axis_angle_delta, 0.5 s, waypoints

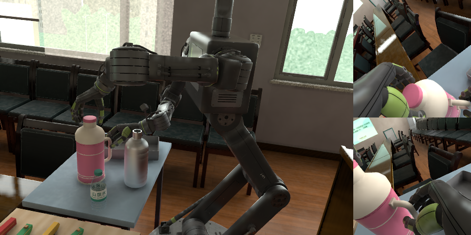R 400 -60 120, 67 52 -53, 61 -79 0, 18, tips 15 32 124, 21 64 125, 4 66 125, -12 66 122, -28 69 109. L 468 -12 245, 0 1 -100, -91 41 0, 59, tips 15 -10 125, 21 -84 126, 4 -84 126, -12 -84 122, -27 -87 109. Base. Camera 361 1035 670, -19 -91 -36, -98 17 8

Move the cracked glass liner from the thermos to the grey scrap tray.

right position: 0.0 0.0 0.0; gripper: 2.4; thumb: 0.0 -0.4 0.1; index: 0.0 0.2 0.0; middle: 0.0 0.0 0.0; ring: 0.0 0.0 0.0; little: 0.0 0.0 0.0
left position: -0.1 0.1 0.0; rotation: -0.01 0.00 -1.00 41.8; gripper: 5.9; thumb: 0.0 0.0 0.0; index: 0.0 0.0 0.0; middle: 0.0 0.0 0.0; ring: 0.0 0.0 0.0; little: 0.0 0.0 0.0
